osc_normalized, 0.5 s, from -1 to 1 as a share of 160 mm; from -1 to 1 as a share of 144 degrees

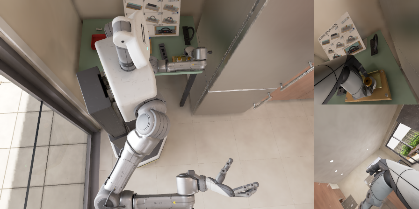R 313 -533 469, 96 24 13, 18 -91 37, 104, tips 9 -10 133, 25 112 135, 7 113 135, -11 113 131. L 558 258 55, 0 1 -100, 3 -100 -1, 16, tips 15 -28 134, 17 -74 135, 7 -47 80, -11 -44 71. Base. Camera -22 -415 1263, 16 32 -93, 92 -39 2

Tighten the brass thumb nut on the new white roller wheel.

[0.000, 0.000, 0.000, 0.000, 0.000, 0.000, -1.00, 0.000, 0.000, 0.000, 0.000, 0.000, 0.000, 0.000, 0.000, 0.000, 0.000, 0.000, 0.000, -0.002, -0.003, 0.004, -0.001, 0.001, -0.010, 1.00, 0.006, -0.076, -0.021, 0.009, 0.069, -0.019, 0.001, 0.003, -0.013, 0.000, 0.000, -0.013, 0.000, 0.000, 0.000]
